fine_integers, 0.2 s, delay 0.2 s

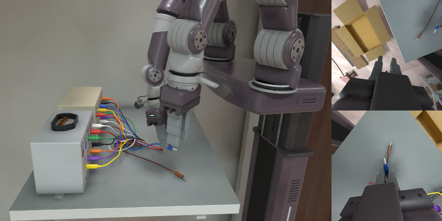R 326 56 94, -18 18 -97, 69 73 1, 12. L 371 309 236, 3 -4 -100, -72 -69 1, 25. Base. Camera 561 895 524, -25 -91 -34, -97 25 4
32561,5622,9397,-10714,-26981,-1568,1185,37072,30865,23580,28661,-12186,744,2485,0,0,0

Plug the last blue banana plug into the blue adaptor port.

35576,6148,12277,-17837,-23863,-1849,16,37109,30855,23563,28665,-12189,725,2485,-6,-1,0
